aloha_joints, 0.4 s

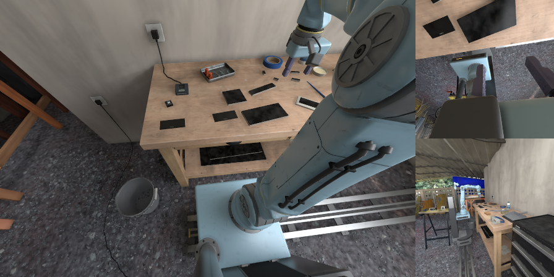R joints -4 1 -26 98 -30 98 -54, 403 -133 234, 0 0 -100, 4 -100 0, 65. Torso joints 397. Base. Head -7 57. Camera 10 176 492, 54 -7 -84, -12 -99 0
[-0.075, 0.009, -0.450, 1.704, -0.520, 1.716, -0.936, 0.90, 0.397, 0.000, 0.000, 0.000, -0.122, 0.990]

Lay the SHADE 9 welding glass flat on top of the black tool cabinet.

[-0.195, -0.049, -0.319, 1.829, -0.501, 1.626, -0.976, 0.90, 0.397, 0.000, 0.000, 0.000, -0.122, 0.990]
